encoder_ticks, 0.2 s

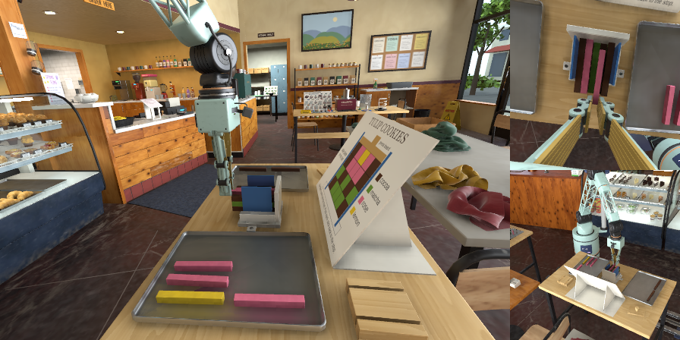R joints -23 31 110 0 39 57, 677 269 94, 0 0 -100, -56 -83 1, 12. Torso joints 58. Base. Camera 489 -356 367, 38 86 -33, 90 -42 -5
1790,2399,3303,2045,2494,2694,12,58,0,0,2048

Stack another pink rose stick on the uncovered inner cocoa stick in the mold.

1792,2401,3311,2045,2481,2693,10,58,0,0,2048
